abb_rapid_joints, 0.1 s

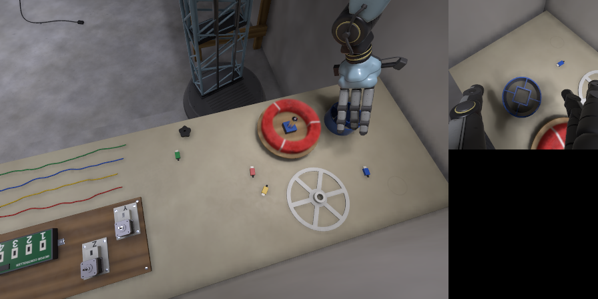R joints 6 59 8 123 -24 -32 77, 672 94 137, 47 30 -83, 54 -84 0, 152, tips 0 -93 176, 30 123 159, 0 90 178, -30 123 158. Torso joints 817. Base. Camera 774 -499 726, -29 20 -94, 51 86 2
MoveAbsJ [6.4,59.2,8.1,122.7,-24.2,-32.2,77.1], vmax, fine, tool0;
g_MoveTo 152.3;
Set_thumb [0.0,-92.5,176.1];
Set_index [30.3,122.7,158.9];
Set_middle [0.0,90.3,178.4];
Set_ring [-30.3,123.0,158.3];
Set_torso [816.6];
Set_base [0.0,0.0,0.0];

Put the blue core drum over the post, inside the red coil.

MoveAbsJ [6.3,60.4,7.9,122.2,-24.1,-32.8,76.7], vmax, fine, tool0;
g_MoveTo 149.2;
Set_thumb [0.0,-85.5,176.1];
Set_index [30.3,124.8,157.2];
Set_middle [0.0,83.3,178.4];
Set_ring [-30.3,124.4,156.6];
Set_base [0.1,0.0,0.0];
